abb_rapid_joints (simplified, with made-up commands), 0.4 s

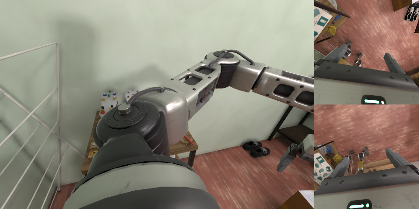R joints -27 135 23 117 -57 63 -140, 379 -271 262, 0 0 -100, 0 -100 0, 110. L joints 99 41 -102 95 -85 84 -87, 479 188 203, 3 2 -100, 64 -77 0, 110. Torso joints 472. Base. Head 80 32. Camera 56 88 547, 15 83 -53, 98 -18 0
T_ROB_R: MoveAbsJ [-27.3,135.5,23.0,117.4,-57.4,63.2,-140.4], v10, fine, tool0;
T_ROB_R: g_MoveTo 110.0;
T_ROB_L: MoveAbsJ [99.2,40.9,-101.5,95.1,-85.3,83.9,-86.8], v10, fine, tool0;
T_ROB_L: g_MoveTo 110.0;
Set_torso [472.2];
Set_base [0.0,0.0,0.0];
Set_head [79.6,32.1];

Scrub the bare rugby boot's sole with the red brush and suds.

T_ROB_R: MoveAbsJ [-27.3,135.5,23.0,117.4,-57.4,63.2,-140.3], v10, fine, tool0;
T_ROB_L: MoveAbsJ [82.0,59.6,-95.1,98.3,-101.2,83.8,-69.4], v500, fine, tool0;
